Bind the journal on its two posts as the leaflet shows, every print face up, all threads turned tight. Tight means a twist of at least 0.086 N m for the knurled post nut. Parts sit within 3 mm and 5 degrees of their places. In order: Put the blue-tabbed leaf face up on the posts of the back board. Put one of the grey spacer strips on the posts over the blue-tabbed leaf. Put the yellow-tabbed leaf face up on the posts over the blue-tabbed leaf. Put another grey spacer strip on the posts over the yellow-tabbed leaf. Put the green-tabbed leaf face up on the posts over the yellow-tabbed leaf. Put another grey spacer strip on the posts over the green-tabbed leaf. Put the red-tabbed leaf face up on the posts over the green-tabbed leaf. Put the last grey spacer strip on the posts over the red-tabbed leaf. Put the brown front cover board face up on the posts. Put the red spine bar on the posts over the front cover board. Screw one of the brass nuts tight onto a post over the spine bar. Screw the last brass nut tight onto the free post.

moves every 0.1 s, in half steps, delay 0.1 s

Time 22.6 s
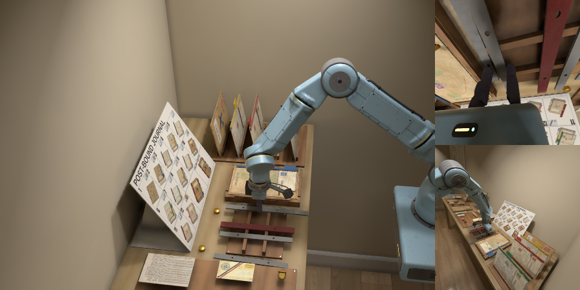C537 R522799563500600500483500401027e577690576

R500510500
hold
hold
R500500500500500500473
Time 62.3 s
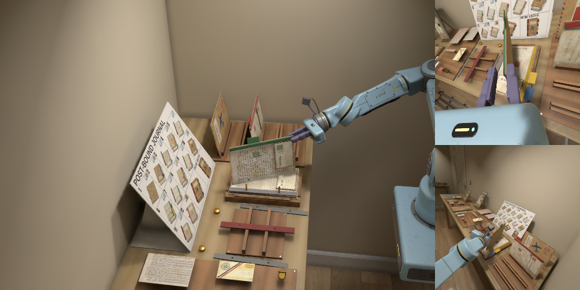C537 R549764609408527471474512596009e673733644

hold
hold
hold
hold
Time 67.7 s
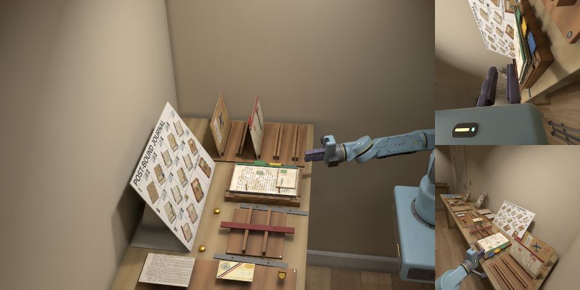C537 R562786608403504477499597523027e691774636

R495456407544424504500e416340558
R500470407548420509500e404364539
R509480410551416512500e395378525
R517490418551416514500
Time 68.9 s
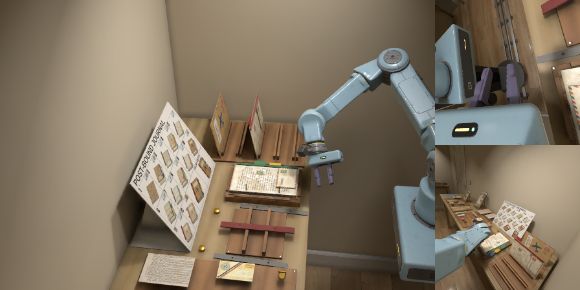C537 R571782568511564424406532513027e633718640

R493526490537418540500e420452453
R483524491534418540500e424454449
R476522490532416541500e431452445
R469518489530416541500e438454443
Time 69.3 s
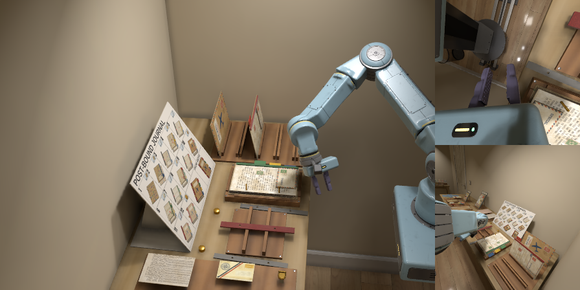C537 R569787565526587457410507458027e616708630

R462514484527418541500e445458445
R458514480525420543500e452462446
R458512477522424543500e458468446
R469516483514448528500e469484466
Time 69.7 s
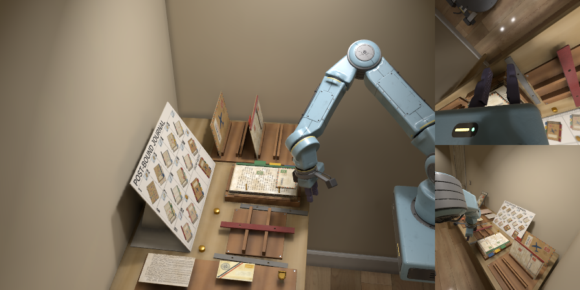C537 R561791562513599491453498412027e603699618

R486524491507474513500e477504486
R494520497
R499508499501500501500
hold
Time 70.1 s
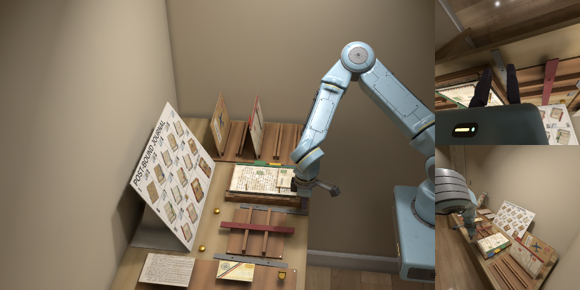C537 R556795560500600500478500402027e598698614

hold
R503506506
R503516511
R503526514499498501500
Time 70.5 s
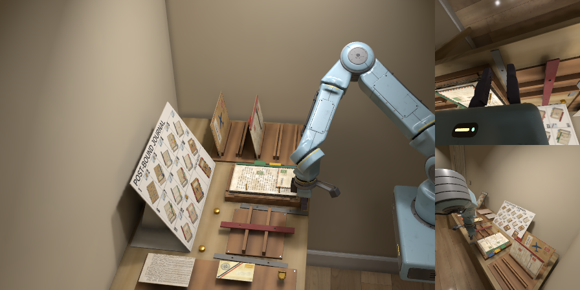C537 R557796560500600500478500403027e598698614

R501532516
R501532510
R501530504
R500526500
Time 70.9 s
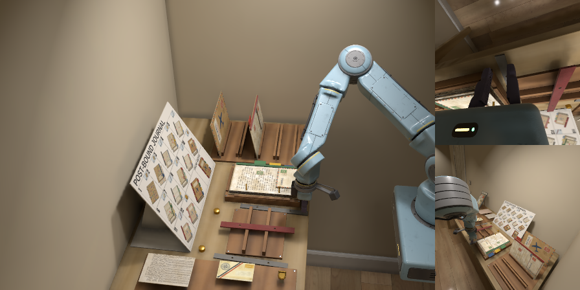C537 R557803563499600500479499402027e596703616

R500522500e491524506
R500514500e494516503
R500508500e497508500
R500504500
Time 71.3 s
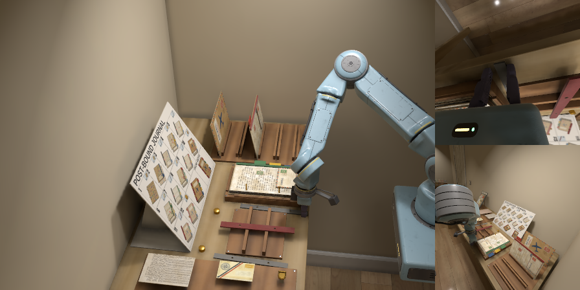C537 R557807563500600499478499402027e595706616

hold
R500500500500500500473
hold
hold
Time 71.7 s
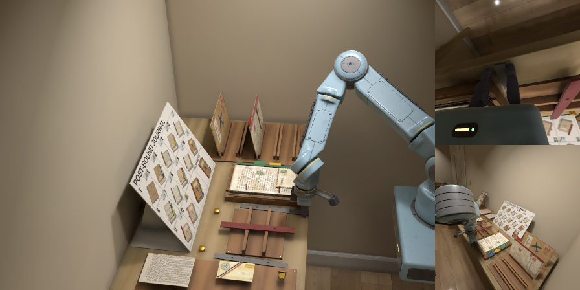C537 R557807563499600500479499402026e595707616

hold
hold
hold
hold
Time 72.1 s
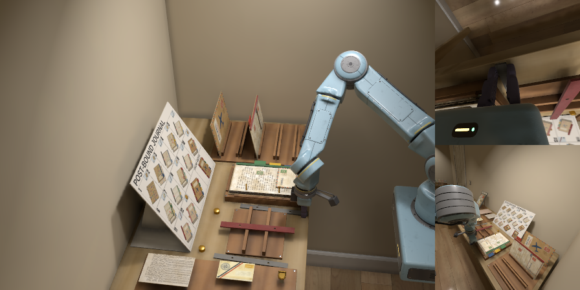C537 R557807563499600500478499402017e595707616

hold
R500484500
R500466500
R494448497
R486442494500498500500
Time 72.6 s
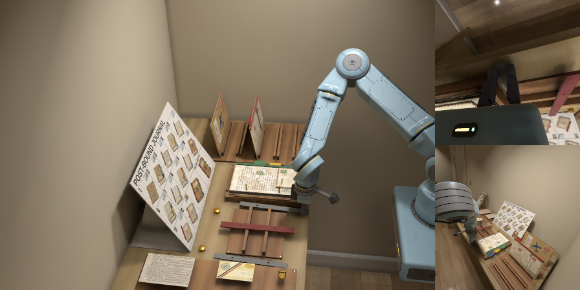C537 R557802563499600500478500402017e597702615

R469460489500496500500
R455486480500496500500e473508481
R455512480500496500500
R465526484500496500500
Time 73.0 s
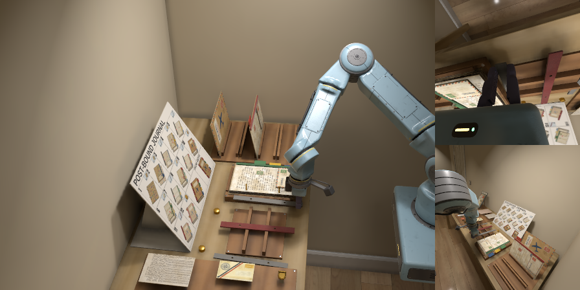C537 R551795560499600500481500402017e596700612

R480526491
R493520496500500500510
R500510500
hold
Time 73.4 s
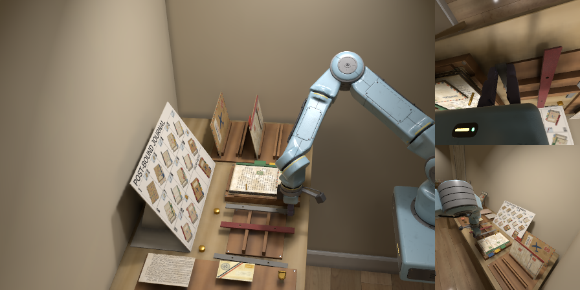C537 R546800558500600500482500402018e590704610

hold
hold
hold
R490494499
R476488498
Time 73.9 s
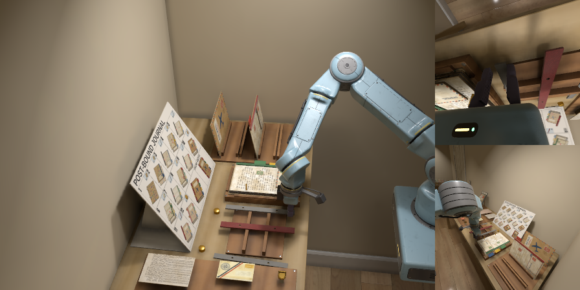C537 R546801558500600500482500402027e590704610

R458488503
R442494507e479516490
R432498511e475524489
R431502512
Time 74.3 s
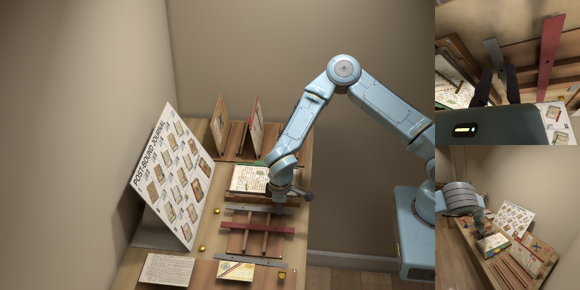C537 R535799559500600500482500402027e587706608

R436502512
R445504510
R467510507
R490514504
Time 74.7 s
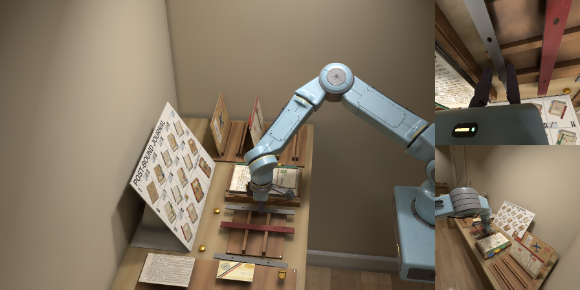C537 R522799562500600500482500402027e581710605

R500508503
hold
hold
R500500500500500500473
hold
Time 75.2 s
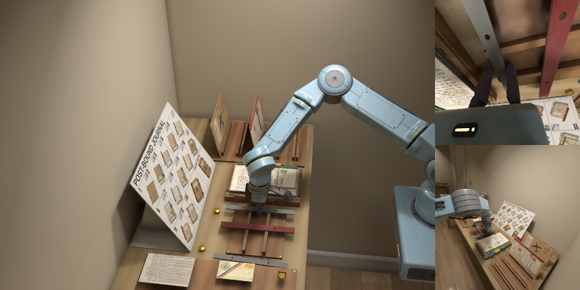C537 R522801562500600500482500402027e580712604

hold
hold
hold
hold
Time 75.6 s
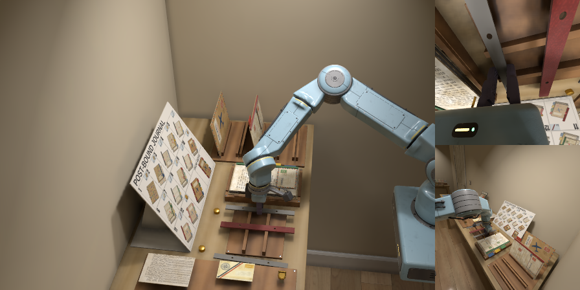C537 R522801562500600500482500402017e580712604

hold
hold
R500484500
R500464503e511482503
R503444511e521470507
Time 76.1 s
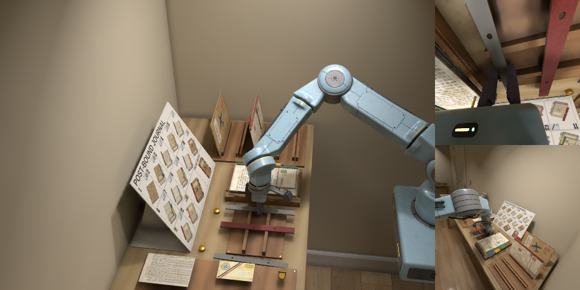C537 R522800562500600500482500402017e581711604

R504438524e528464511
R508458545
R511484562
R510500555
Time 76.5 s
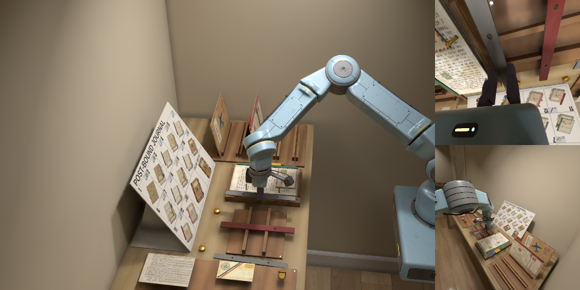C537 R523788570500600500482500402017e588704609

R507502535
R503502517
hold
hold
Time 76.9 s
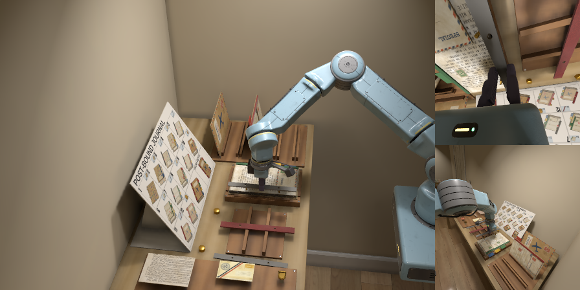C537 R524789576500600500482500402017e590704611

R500500500
hold
R501502507500498500500
R503504514
R504508521499498501500
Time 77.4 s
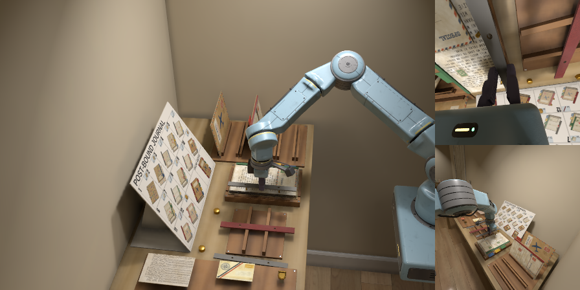C537 R524789577500600500483500401017e591704611

R503510523
R503514514500498500500
R501516504
R500514500e497514506
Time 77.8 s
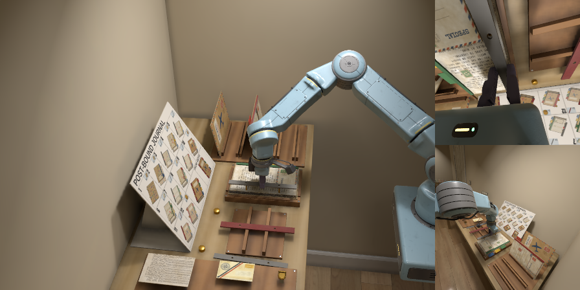C537 R525791581500600499484499401017e592705613

R500512500
R500508500
R500504500
R500502500
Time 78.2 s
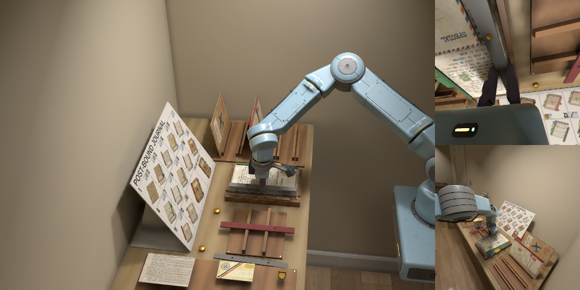C537 R525794581500600499484499401017e592707614

hold
hold
R500506500
R500512500
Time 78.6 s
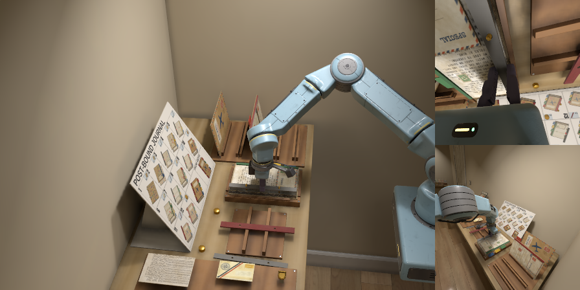C537 R525794581500600499484499401017e591707614

R500514500
R500514500500500500510
R500510500500500500509
hold
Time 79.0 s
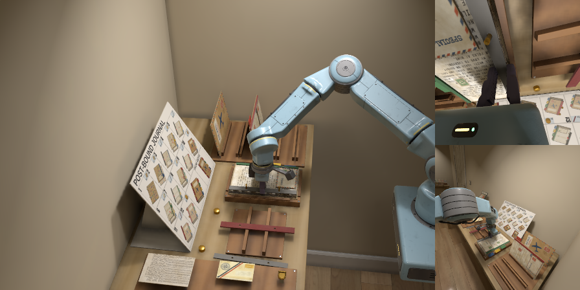C537 R525797581500600499485499401021e591709614

hold
hold
hold
R499484499
R499466501500504500500
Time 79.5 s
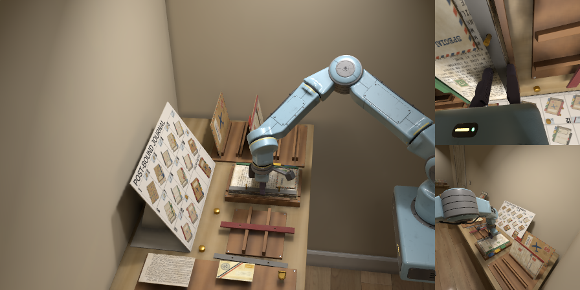C537 R525797581500600499485499401026e591709614

R496446524500520500500
R493434552500538500500e530468507
R490430578500554500500e534472511
R487430595500566500500e530476510
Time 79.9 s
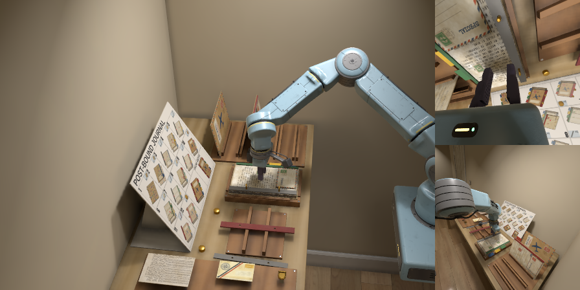C537 R524784589499600500465500406026e595703614

R485432602499570499500e523478506
R485436602499570499500e516482501
R484438600500572500500e507490499
R484444600500570500500e499498499
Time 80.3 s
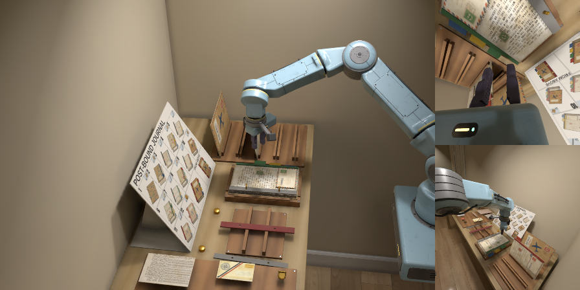C537 R521769611499600499422499438026e600698615

R485460605499572499500e487510499
R485476605500572500500e479524501
R484492595501568499500
R487500583501560499500
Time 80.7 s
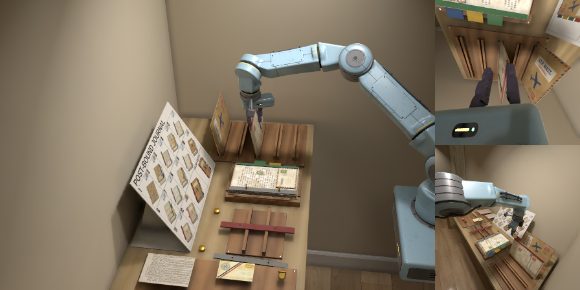C537 R518761633499600500401499488026e598700615

R490502561500542500500
R496502538500526500500
R497500517
R499502504500502500500
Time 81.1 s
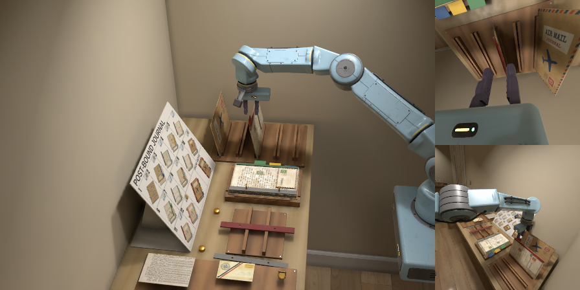C537 R516761645500600500401500517026e592707614

hold
hold
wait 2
Re497488489
Re493482482
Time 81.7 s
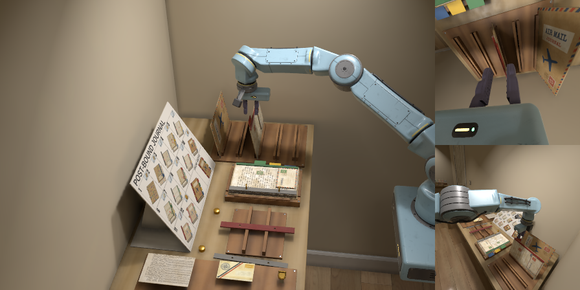C537 R516762645500600499401500517026e592708614

Re492484480
Re492488483
Re490488482
Re490488482
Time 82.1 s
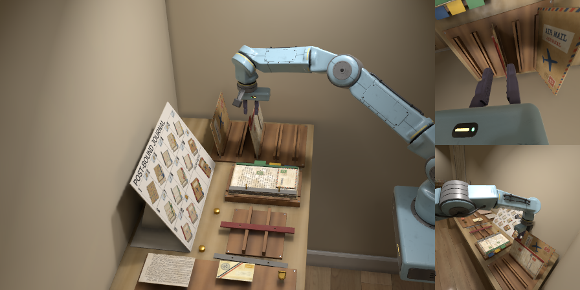C537 R516762645500600499401500517026e590705610

Re490488482
Re490490482
Re490492482
hold
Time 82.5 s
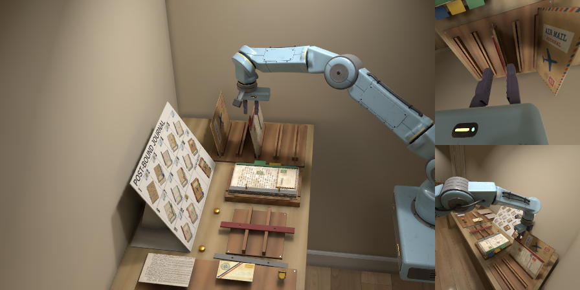C537 R516762645500600499401500517026e587702606

hold
hold
R501514499
R504532499
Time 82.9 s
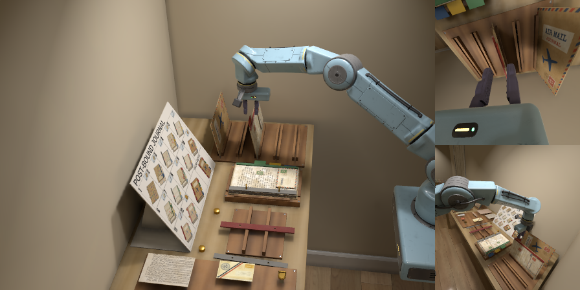C537 R516761645500600499401500517026e587701605

R508548497501500499500
R510554496501502499491
R510546496
R513532496
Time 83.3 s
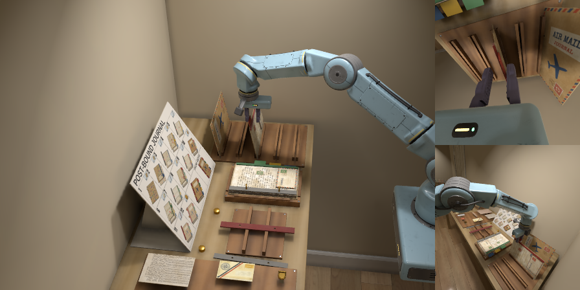C537 R518771644500600500402500517026e587702606

R523516494
R531504494
R530498496
R524498496
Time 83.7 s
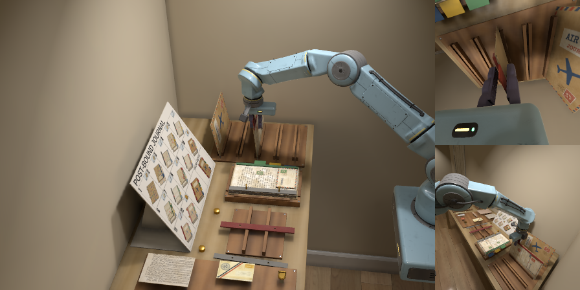C537 R523775643500600500402500518017e592697607

hold
hold
hold
R500502500500498500483
